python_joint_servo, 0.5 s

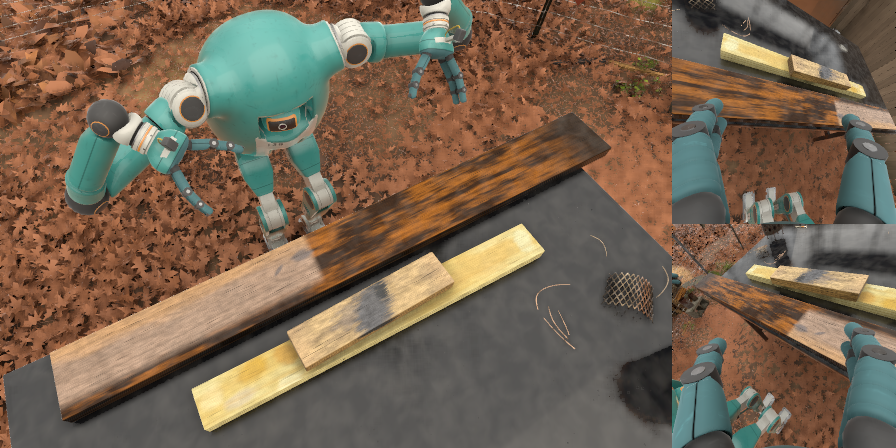R joints 51 76 39 131 -71 89 -59, 402 -240 266, 55 63 -55, 61 -75 -24, 126, tips 0 -75 146, 12 74 147, -12 74 147. L joints 32 81 57 137 -81 89 -30, 402 298 255, 74 -36 -57, -11 -90 42, 126, tips 0 75 145, 12 -74 147, -12 -74 147. Torso joints 365. Camera 1013 -264 1008, -46 22 -86, 46 89 -2
right.servo_j([0.888, 1.325, 0.689, 2.286, -1.239, 1.549, -1.035])
right.gripper.move(0.126)
right.move_thumb(0.000, -0.075, 0.146)
right.move_index(0.012, 0.074, 0.147)
right.move_middle(-0.012, 0.074, 0.147)
left.servo_j([0.562, 1.415, 0.986, 2.395, -1.410, 1.562, -0.518])
left.gripper.move(0.126)
left.move_thumb(0.000, 0.075, 0.145)
left.move_index(0.012, -0.074, 0.147)
left.move_middle(-0.012, -0.074, 0.147)
torso.move(0.365)

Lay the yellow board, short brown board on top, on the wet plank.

right.servo_j([0.871, 1.317, 0.626, 2.122, -1.289, 1.573, -1.174])
left.servo_j([0.567, 1.450, 0.818, 2.252, -1.454, 1.459, -0.676])
